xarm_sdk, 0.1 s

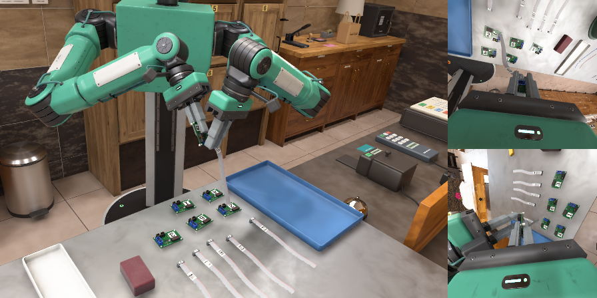R 637 103 246, 58 37 -73, -39 -66 -64, 6. L 667 132 228, 5 -31 -95, 71 -66 25, 17. Camera 1416 43 608, -88 13 -46, 10 99 9
right.set_servo_cartesian([636.7, 103.0, 246.1, -138.6, -13.8, -42.3])
right.set_gripper_position(45)
left.set_servo_cartesian([666.9, 132.1, 228.0, 165.2, 10.7, 44.5])
left.set_gripper_position(132)

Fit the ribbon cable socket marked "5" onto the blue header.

right.set_servo_cartesian([637.7, 104.0, 244.4, -138.7, -13.8, -42.3])
right.set_gripper_position(0)
left.set_servo_cartesian([666.8, 132.3, 228.4, 165.1, 11.0, 44.3])
left.set_gripper_position(122)
